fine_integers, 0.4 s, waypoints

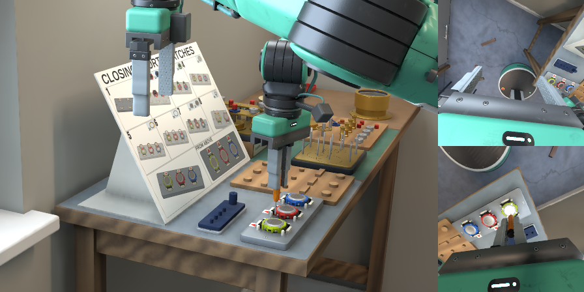R 478 -48 109, 0 0 -100, 49 87 0, 11. L 629 218 309, 0 0 -100, 0 -100 0, 110. Base. Camera 373 1141 545, 17 -94 -30, -98 -19 4
47844,-4783,10920,8033,30364,26,1140,62902,21760,30857,31412,2,-29,11000,0,0,0

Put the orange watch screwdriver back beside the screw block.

50714,-8001,11049,-891,31384,14,0,62907,21721,30862,31421,3,-42,11000,4,4,1
